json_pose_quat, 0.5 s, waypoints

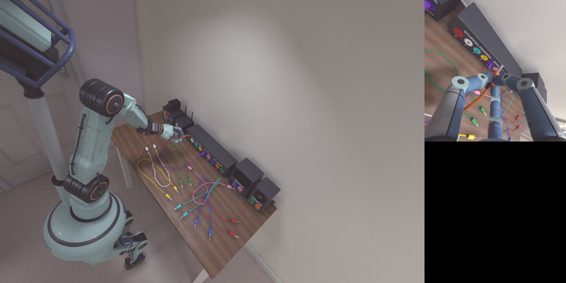R 504 78 1028, 80 -21 -56, 4 -91 41, 6, tips 0 -14 146, 4 2 143, -12 7 146. Base. Camera -31 -554 1889, 56 41 -72, 72 -67 18
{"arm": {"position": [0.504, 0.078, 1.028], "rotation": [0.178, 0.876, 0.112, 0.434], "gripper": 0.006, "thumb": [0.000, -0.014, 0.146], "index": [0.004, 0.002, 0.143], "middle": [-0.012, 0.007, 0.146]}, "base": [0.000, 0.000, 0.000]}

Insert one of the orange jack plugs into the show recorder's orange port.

{"arm": {"position": [0.525, -0.032, 0.981], "rotation": [0.167, 0.863, 0.146, 0.454], "gripper": 0.000, "thumb": [-0.001, 0.003, 0.136], "index": [0.002, 0.001, 0.141], "middle": [0.005, -0.012, 0.131]}}
